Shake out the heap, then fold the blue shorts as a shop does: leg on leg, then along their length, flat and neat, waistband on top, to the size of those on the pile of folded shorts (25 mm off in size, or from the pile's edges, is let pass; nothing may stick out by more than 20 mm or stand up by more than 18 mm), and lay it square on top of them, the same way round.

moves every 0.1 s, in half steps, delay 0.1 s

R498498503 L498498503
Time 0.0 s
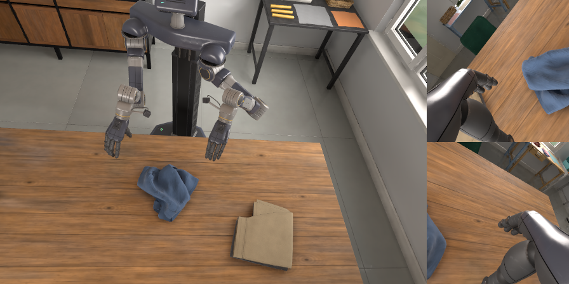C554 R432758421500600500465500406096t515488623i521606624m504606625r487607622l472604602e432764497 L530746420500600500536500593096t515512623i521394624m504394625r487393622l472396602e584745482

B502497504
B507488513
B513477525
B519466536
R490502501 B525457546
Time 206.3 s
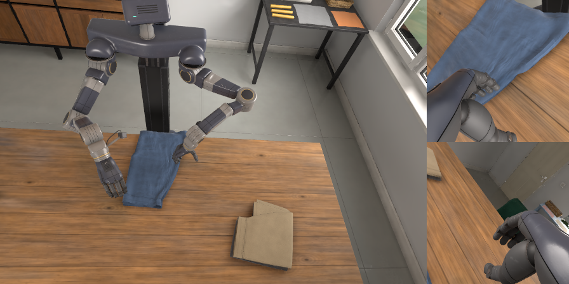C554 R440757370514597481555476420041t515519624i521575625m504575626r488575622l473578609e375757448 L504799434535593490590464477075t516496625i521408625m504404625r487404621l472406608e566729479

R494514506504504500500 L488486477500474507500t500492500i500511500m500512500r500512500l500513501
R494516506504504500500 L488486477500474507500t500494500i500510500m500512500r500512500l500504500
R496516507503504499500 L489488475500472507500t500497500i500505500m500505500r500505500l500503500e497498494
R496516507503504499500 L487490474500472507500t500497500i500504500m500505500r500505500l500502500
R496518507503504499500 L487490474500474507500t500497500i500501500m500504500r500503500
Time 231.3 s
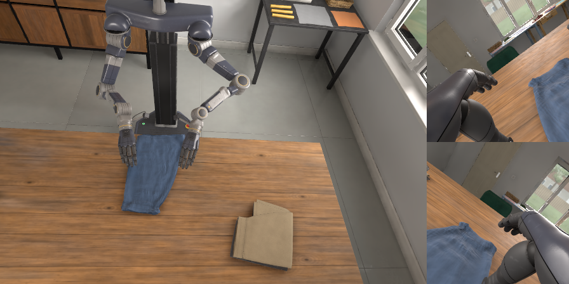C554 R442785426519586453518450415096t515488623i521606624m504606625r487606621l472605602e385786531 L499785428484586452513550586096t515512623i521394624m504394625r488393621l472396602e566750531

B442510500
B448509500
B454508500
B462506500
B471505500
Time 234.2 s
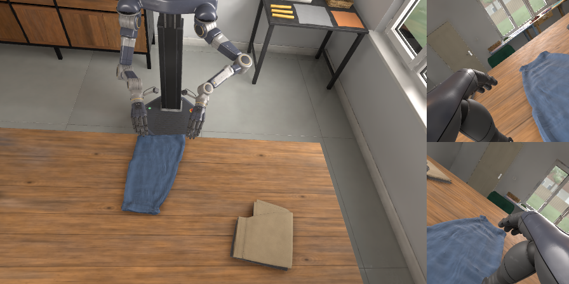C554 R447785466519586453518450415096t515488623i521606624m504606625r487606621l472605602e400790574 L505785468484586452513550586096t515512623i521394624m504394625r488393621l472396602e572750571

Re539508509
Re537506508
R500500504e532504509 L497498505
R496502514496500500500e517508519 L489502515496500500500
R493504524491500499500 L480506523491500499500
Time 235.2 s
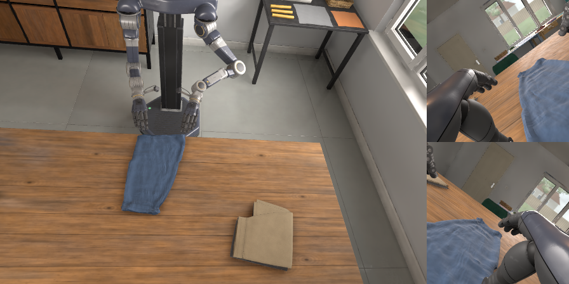C554 R446789477518579442517439423096t515488623i521606624m504606625r487606621l472605602e410797592 L496789478485579440512561578096t515512623i521394624m504394625r488393621l472396602e566768581

R493534535479502500500 L471536534479500500500
R495538525481500501500 L479538525479500500500
R497540517484500500500 L485540519482498499500
R499544509489500498500 L490544510489498498500
R500548504494500499500 L494548503e447530536
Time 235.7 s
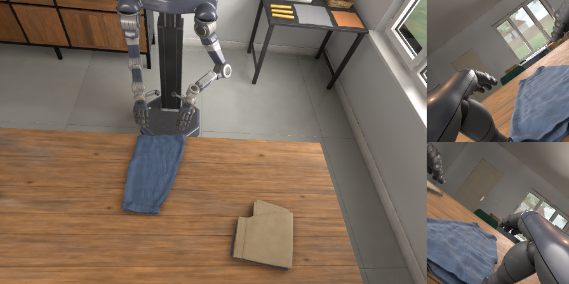C554 R445799483518568429516427434096t515488623i521606624m504606625r487606621l472605602e409799609 L490799485487568427511574567096t515512623i521394624m504394625r488393621l472396602e549790600

R499554502 L498552499498500499500e447526532
R500556500 L500554500e434526534
R500554500 L501554503e435520529
R499550502 L500552504e465506512
R501548503e510498499 L498550503e507496492
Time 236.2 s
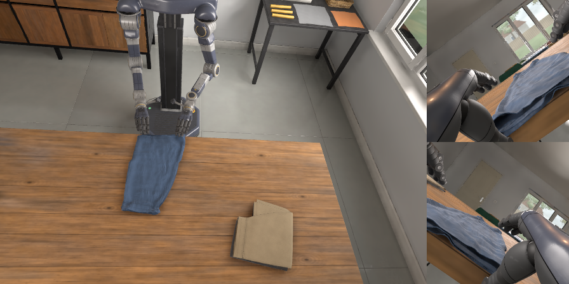C554 R444814483518567428516425435096t515488623i521606624m504606625r487606621l472605602e409799611 L489814485487567427511574566096t515512623i521394624m504394625r488393621l472396602e532797610

R501544503e511498497 L499544502e534490478
R502534501e511500497 L502534501
R500524500e509500496 L502524501
R499512502e506500497 L499512502
Re504500500
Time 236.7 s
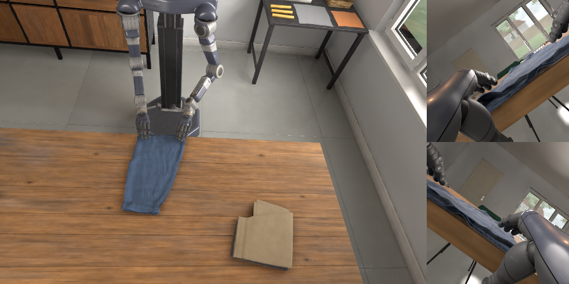C554 R445824483518567428516425435096t515488623i521606624m504606625r487606621l472605602e410799611 L489824485487567427512575566096t515512623i521394624m504394625r488393621l472396602e537796606

hold
hold
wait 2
R500500500
R501500498
hold
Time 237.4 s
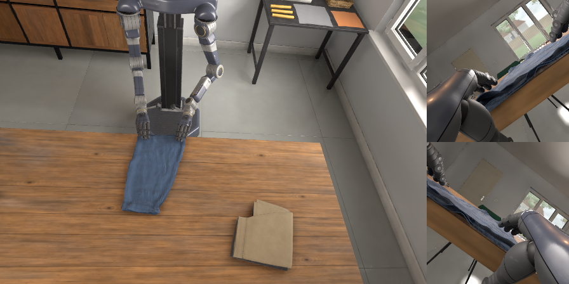C554 R444824483518567428516426435096t515488623i521606624m504606625r487606621l472605602e410799611 L489824485487567427512574566096t515512623i521394624m504394625r488393621l472396602e537795606

hold
R501498503
hold
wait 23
R499504502 L501504503
R499508502 L501508503
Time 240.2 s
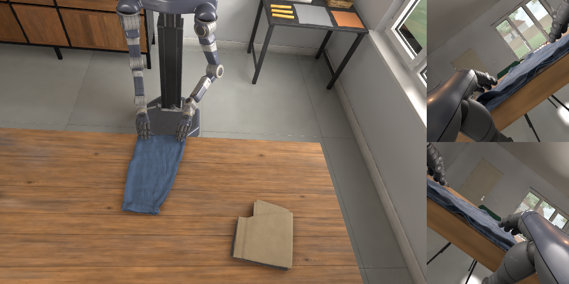C554 R445824483518567428516426435096t515488623i521606624m504606625r487606621l472605602e410799611 L489824485487567427512575566096t515512623i521394624m504394625r488393621l472396602e537795606

R501510503 L499510502
R500510504 L500510500
R500512504 L502512501
R499510502 L501510503501502498500
R499504502
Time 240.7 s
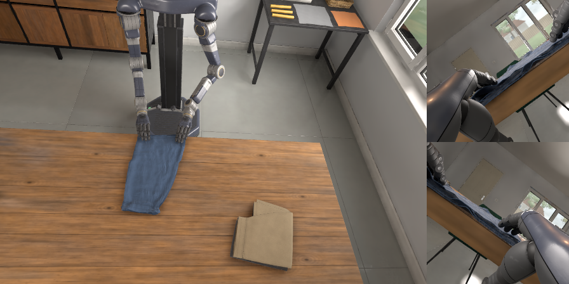C554 R445828483518567428516426435096t515488623i521606624m504606625r487606621l472605602e410799610 L489828485487567427512574566096t515512623i521394624m504394625r488393621l472396602e539795604

L501502503500500500500
hold
hold
L499498502
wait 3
R500502500 L499500502
L499502502
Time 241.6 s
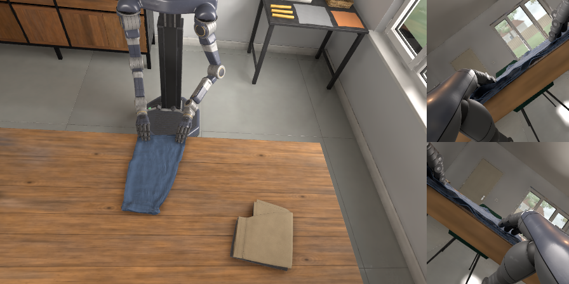C554 R444828483518567428516426435096t515488623i521606624m504606625r487606621l472605602e410799610 L489828485487567427512574566096t515512623i521394624m504394625r488393621l472396602e540794603

R501502503
R501502503 L499502502
R499504502
L499502502
R499502502
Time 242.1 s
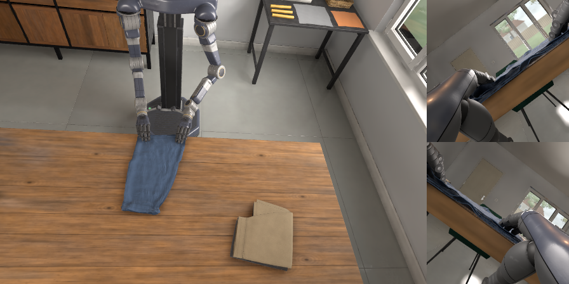C554 R445829483518567428516425435096t515488623i521606624m504607625r487606621l472605602e411799610 L489829485487567427512574566096t515512623i521394624m504393625r488393621l472396602e540794603

R501502503 L501502503
R500502504 L501502505
R499502509m500499500 L499502509i500501501
R499502513m500498500 L497502512i500502501
R500500516i500498501 L498500515i500503501m500503501
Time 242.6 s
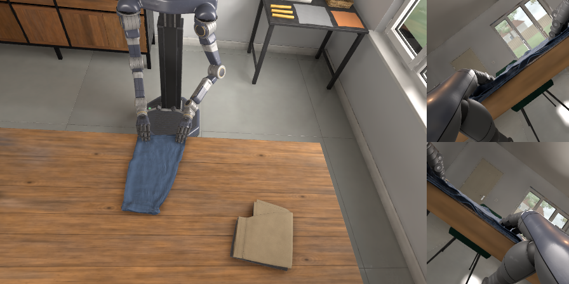C554 R444829484518567428516425435096t515488623i521607624m504608625r487607621l472605602e410799611 L489829486487567427512574566096t515512623i521392623m504392625r488393621l472396602e540794603

R499500518m501496501 L499500518i500503501m501504501
R499502518i500497501 L499502518i500503501
R499502518 L499502518i500503501m500504501
R502502517m500495501 L499502518m500505501
R501502519502500501500i500497501 L499502518i500504501
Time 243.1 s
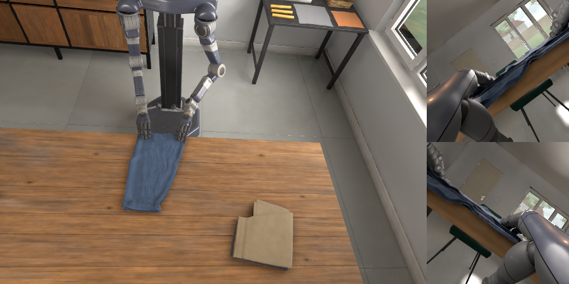C554 R444829488518566427516425435096t515488623i521607624m504608625r487607621l472605602e408799614 L489829489487567427512575566096t515512623i521393624m504392625r488393621l472396602e540794607

R499502518 L499502518m500505501
R499502518i500496501 L498502520m500506501
R501504519i500495501m500495500 L499502518i500504501
R500504516i500495501 L500502516
R500502512i500494502m500494501 L500504512i500505502m500506501
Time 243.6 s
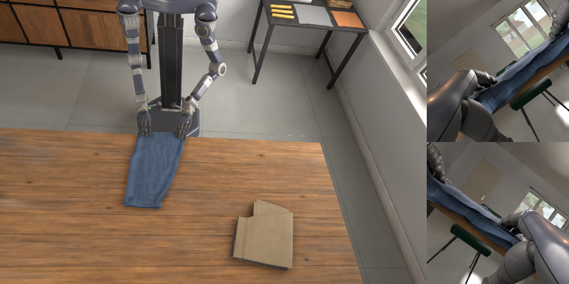C554 R444829493518567428516425435096t515488623i521606624m504608625r487607621l472605602e406799618 L489829494487567426512575565096t515512623i521394624m504393625r488393621l472396602e542794611

Ri500493502 Li500506502
Ri500491502 L499502502i500508502
R499506502i500490503 Li500509502
Ri499490503 Li500509502
Ri499489503 Li500510503
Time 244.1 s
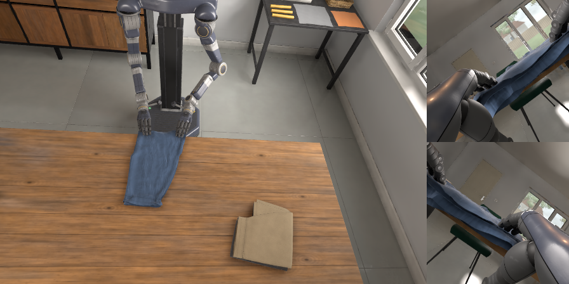C554 R444829494518566427516425436096t515488623i521603624m504606625r487607621l472605602e406799619 L489829495487566426512575565096t515512623i521396624m504394625r488393621l472396602e542794611

Ri499489502 Li500511503
Ri500489502m500497500 Li500512503
hold
Rm500498500
Rm501499500 Lm500503500
hold
Lm500502500
Rm500500501
hold
Lm500501500
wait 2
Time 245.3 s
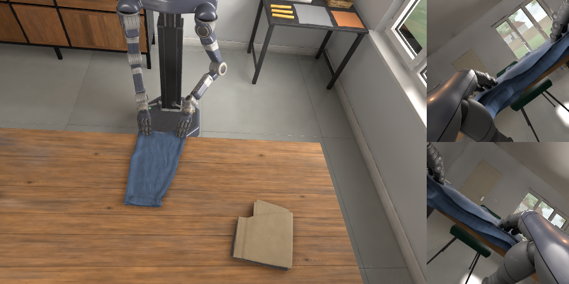C554 R444829494518566427516425436096t515488623i521602625m504606625r487607621l472605602e406799619 L489829495487566426512575565096t515512623i521397625m504395625r488393621l472396602e543794611

Rm500500499 Lm500501500
Ri499489502
Rm499500499
Rm499500500 Li499512502m500500501
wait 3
Ri500489503 Li500511503
Lm500500499
Rm500500501
R499508502
hold
hold
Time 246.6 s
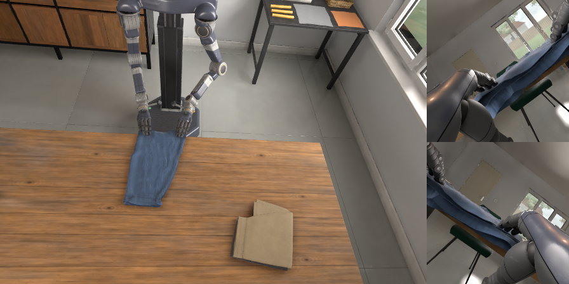C554 R444829494518566427516425436096t515488623i521602625m504607626r487607621l472605602e406799619 L489829495487566426512575565096t515512623i521397625m504394625r488393621l472396602e543794611

Rm501500499
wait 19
Ri500489502
hold
Li501512502
hold
hold
hold
hold
Li499511503
hold
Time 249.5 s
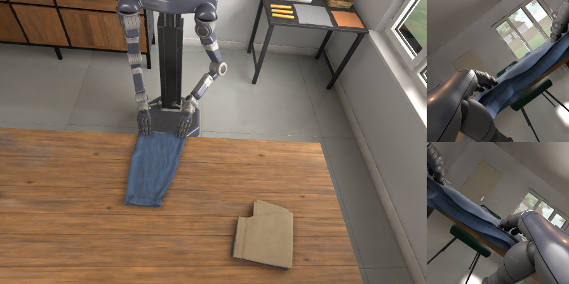C554 R444829494518566427516425436096t515488623i521602625m504607625r487607621l472605602e406799619 L489829495487566426512575565096t515512623i522397625m504394625r488393621l472396602e542794611

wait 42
Li500511502
hold
hold
R499508506 L500508504
R499508509 L500508507
R498508511 L499506509i500512503
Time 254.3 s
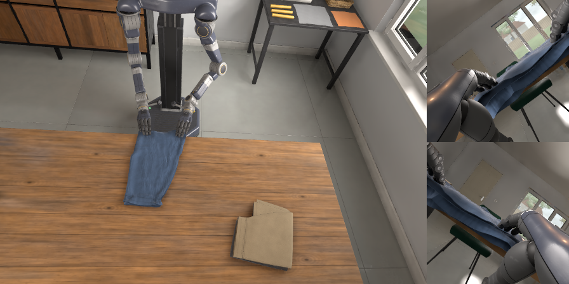C554 R444829494518566427516425436096t515488623i521602625m504607625r487607621l472605602e406799619 L489829495487566426512575565096t515512623i521397625m504394625r488393621l472396602e543794611

R500508512 L498506511
R500508512 L498506511
R498508511 L499506509m500500501
R499508506m499499501
L502508501
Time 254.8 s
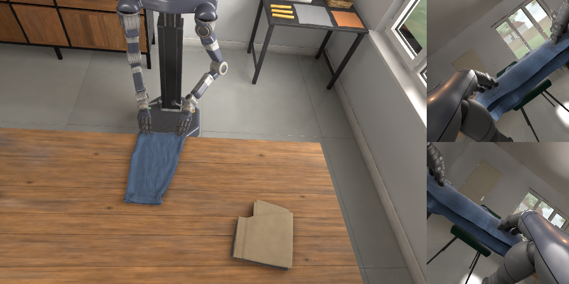C554 R444829497518566427516425436096t515488623i521599626m505607625r487607621l472605602e405798621 L489829498486566426512575565096t515512623i521399625m504393625r488393621l472396602e544793612

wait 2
Ri500496501 L501506498
Rm500498501 Lm500501500
hold
Ri500497500
Ri500498500m500497500 Lm499501500
Li499506501
R501504498500500500500i499499500 L501504498
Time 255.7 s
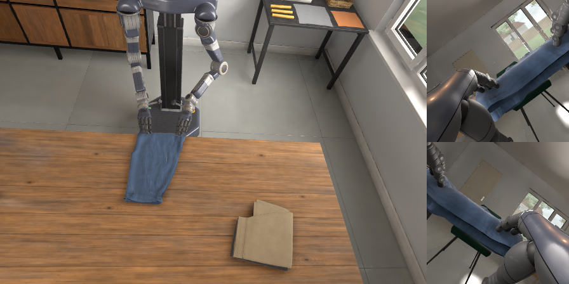C554 R444829497518566427516425436096t515487623i521595627m504607625r487607621l472605602e405798622 L489829498487566426512575565096t515512623i521402626m504393625r488393621l472396602e544793612

R501498498497500498500 L502500497497500501500
R499492497492500498500 L503496495493498500500
R500486496488500497500 L503490495487498502500
R501482494482502494500i500501500 L501488494482498503500i500502500
R501488494476502493500i501509498m500501500 L500490493477498503500
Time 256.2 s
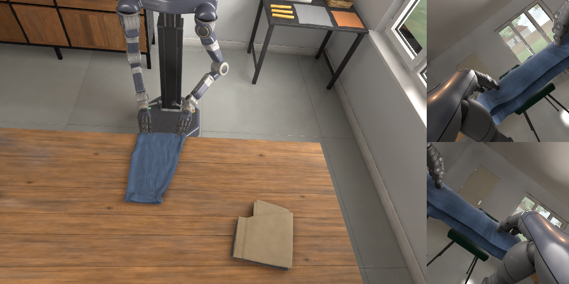C554 R444828496519561423515421440096t515487623i520594627m504605625r487607621l472605602e405798621 L489828497486561422511579560096t515512623i521407627m503394625r488393621l472396602e545793610

R502492492473502494500i501511498 L498492492475498504500i500491498
R502496489473500494500m500502500 L498494492474500506500i500488498m501499500
R503498488473500494500i500504499m500501500 L496496491472500505500i500489498e477506468
R503498488473502494500 L497498489472498505500
R502498489473502494500 L496500491474498506500
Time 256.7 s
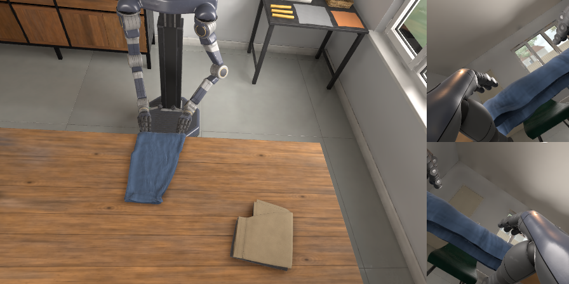C554 R445825493521540411509409461096t515488623i521606624m504606625r487607621l472605602e408799615 L488825494485541410507591540096t515512623i521396625m504394625r488393621l472396602e543793602

R502498489472500493500 L498498492474500506500
R503496490473500494500 L498496492473500503500
R502496492478500494500 L499496490476500502500
R501496494480500495500 L498496492480500502500
R500498496484500495500 L498496496485500503500
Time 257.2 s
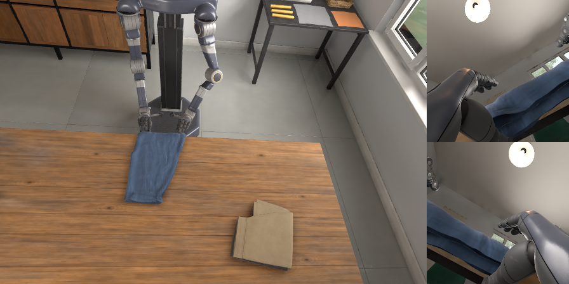C554 R446824490522516404504401484096t515488623i521604625m504606625r487607621l472605602e414799602 L488824491484517403503599516096t515512623i521396625m504393625r488393621l472396602e535793590

R501498498490500497500 L498498499490500501500
R500498500496500500500
L499498502
hold
hold
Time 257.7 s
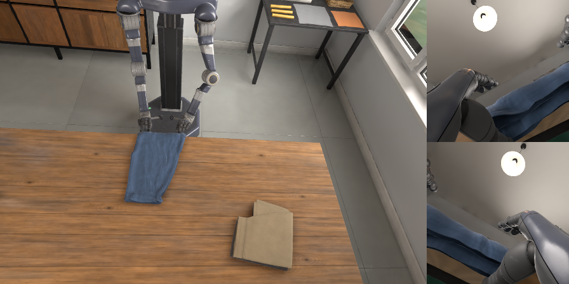C554 R446823489522508403502400493096t515488623i521604625m504606625r487607621l472605602e417798595 L488823490484509402502600508096t515512623i521396625m504393625r488393621l472396602e530792584

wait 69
Rt500505502i500495501m500495500r500494500l500496502 Lt500489502i500505501m500505500r500506500l500503502
Rt500512502i500488501m500488500r500487500l501491505 Lt500482502i500512501m500512500r500513500l500509505
Rt500511501m500488500r500487500 Lm500512500r500513500
Rt500512500i500494499m500488500r500487500 Lt500488500m500512500r500513500l500509504
Rt500510500i500494499m500488500r500487500l500492503 Lt500489500i501506499m500512500r500513500l501509503
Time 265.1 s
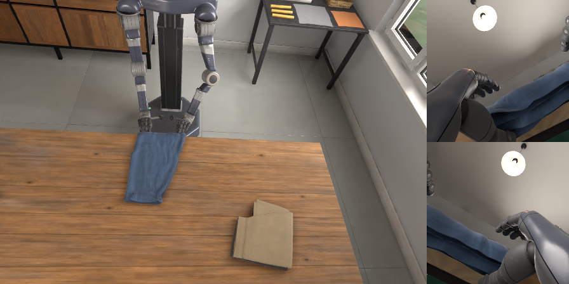C554 R446823489522508403502400492080t515499625i521592626m504595625r487594621l473597606e416798595 L488823490484509402502600509074t515496625i521408626m504405625r488405621l472404607e530792584

Rt500511500i500491500m500488500r500487500l500491503 Lt500487500i500509499m500512500r500513500l500509502
Rt500513500i500490500m500488500r500488500l500491502 Lt500493500i500510500m500512500r500512500l500513501
Rt500511500i500490500m500489500r500495500l500487501 Lt500496500i500511500m500512500r500505500l500512500
Rt500509500i500490500m500495500r500495500l500489500 Lt500498500i500505500m500505500r500505500l500505500
Rt500502500i500495500m500496500r500497500l500496500 Li500505500m500505500r500504500l500503500
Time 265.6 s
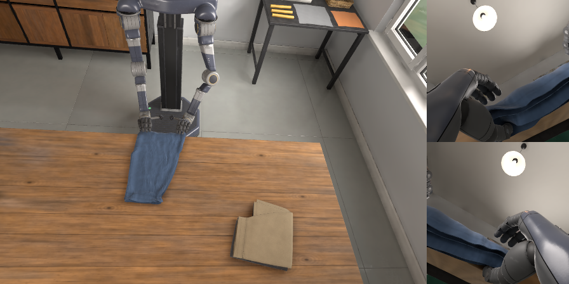C554 R446823489522508403502400492048t515515625i521580626m504577625r487578621l473582610e416798595 L488823490484509402502600509047t515484625i521421626m504423625r488421621l472421609e530792584

Rt500503500i500496500m500498500l500498500 Lt500497500i500504500
Rt500502499i500497499r500493500l500493500 Li500503500r500506500l500506500
Rt500511498i500492499m500496499r500493500 Lt501485497i500509499m500505499r500506500l500506500
Rt500501500i500500499m500499500r500501500l500500499 Lt500494499i500504499m500502499
Ri500502500r500504500l500504500 L499496502t500501500i500499500m499499500r500497500l500497500
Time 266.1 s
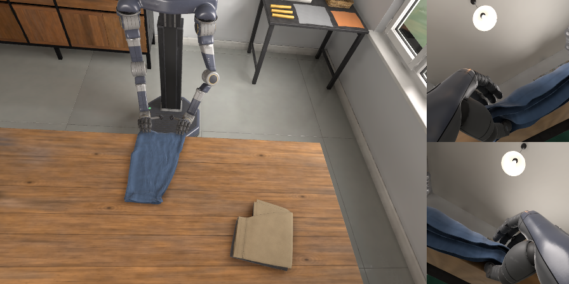C554 R446823489522508403502400492035t515523624i521571625m504573625r487570621l473572609e416798595 L488823490484509402502600509033t515476624i521428625m505428625r488429621l472427609e530792584

R499496502
Rm500501500 Lt500506501i500497501
R500496500 L499496502t500504500m500499500
Lt500502500
R502496501 L499496502497500501500t500501500
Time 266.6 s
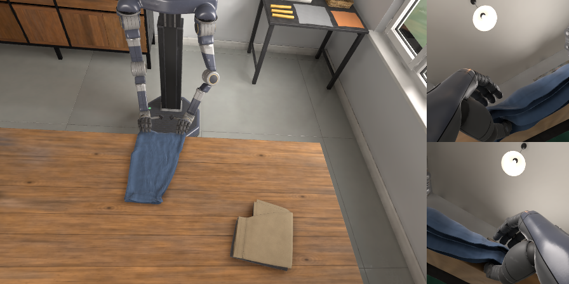C554 R446823488522508403502400492040t515519625i521574625m504574625r487575621l472577609e416798596 L487823490484509402502600509041t515482624i521426626m504426625r488425621l472423609e531792585

R501496503 Lt500499500
R499496502 L500496500
L502496501
R499496502 L502494501
R499496502 Lt500498500
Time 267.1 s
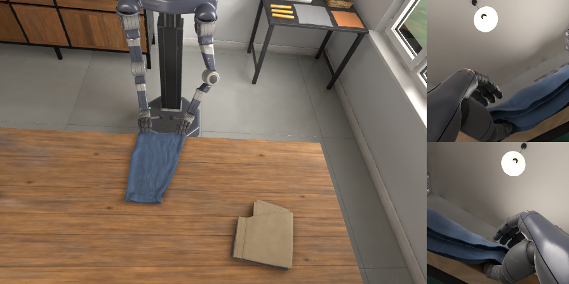C554 R446822488522508403502400492040t515519625i521574625m504574625r487575621l472577609e416798596 L488822490484508402501600508041t515482624i521426626m504425625r488425621l472423609e530792584

R500496500
R500496500 L500496500
hold
L500494500
R499496502 Lt500498500
